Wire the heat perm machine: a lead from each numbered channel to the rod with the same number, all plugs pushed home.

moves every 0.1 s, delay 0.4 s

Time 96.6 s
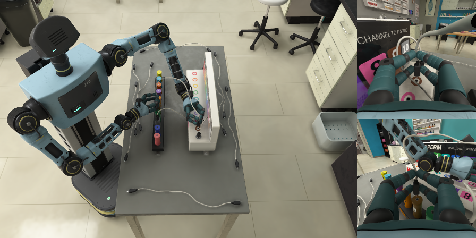C554 R468787487569503572572501430000t519493628i519507629m481511631r481487631e376785392 L521791455535504407406498465000t518506628i519492629m481490630r481514631e470732547

R499509499 L498508499
R499510500 L499509500
R499511500 L499510500
R500510501499501501500t500517490 L499511499501500500500
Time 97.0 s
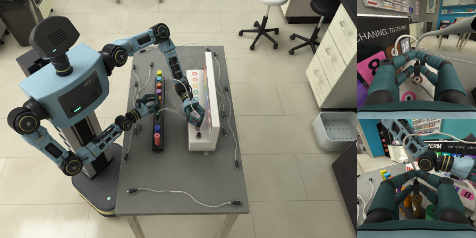C554 R468789487569503572572501430000t519493628i519507629m481511631r481487631e376785392 L522792454536507407407502464000t518506628i519492629m481490630r481514631e470733547

R500510501 L500511498
R500508498500500502500 L500510500501500502500
R498506496501500502500 L499507503500500502500
R498506498500500501500 L498507501500500501500
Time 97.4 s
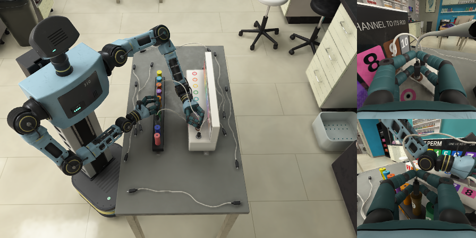C554 R468792487569503572572501431000t519493628i519507629m481511631r481487631e375786393 L521795454536507407407502464000t518506628i519492629m481490630r481514631e471735546

R498506501499500500500 L497506498501500499500
R500506502498500501500 L499506496502500500500
R502506502498500503500 L501506496503500503500
R501506500499500503500 L501506497502500503500
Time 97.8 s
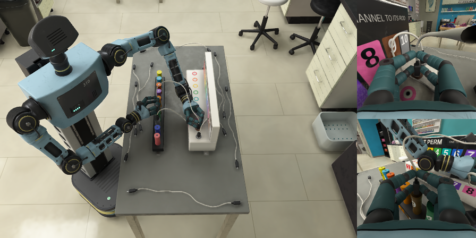C554 R468793487570503572572502430000t519493628i519507629m481512631r481487631e375786394 L522797454536507407407502464000t518506628i519492629m481490630r481514631e471736546

R499506498500500502500m500465477 L499506499500500501500
hold
Rr500534479 Lm500537474
hold
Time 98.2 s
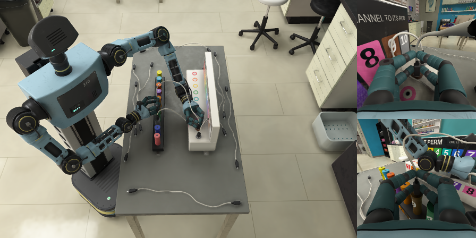C554 R468793487570503572572501430000t519493628i519507628m481512631r481488631e376786394 L521797454536508407407502464000t518506628i519492629m481489631r481513630e471736546

hold
R499507499 Li500531478
R499509500t500517491i500474483m500465478
R499510500r500533479
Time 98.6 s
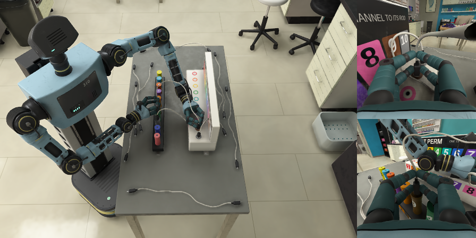C554 R468793487570504572572502430000t519493628i519507628m481512631r481488631e376786394 L521797454536507407407502464000t518506628i519492629m481489631r481513630e471736546

R499511500
Rm500465478
Rt500516491r500532480
Ri500475484m500466479
hold
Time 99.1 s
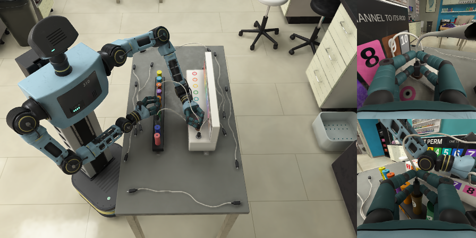C554 R468793487570503572572502430000t519493628i519507629m481512631r481488631e375786394 L521797454536507407407502464000t518506628i519492629m481489631r481513630e471736546

hold
R499506500t500514493i500478487m500469482r500529483
R499502500t500504498i500491495m500483491r500516492
R499501500t500492502i500506501m500500498r500499499
R499501500500500501500t500488503i500512503m500507500r500493501
R500497499500500499500t500487503i500514503m500507500r500492501
R500491499501500498500t500493501i500512502m500506500r500492501
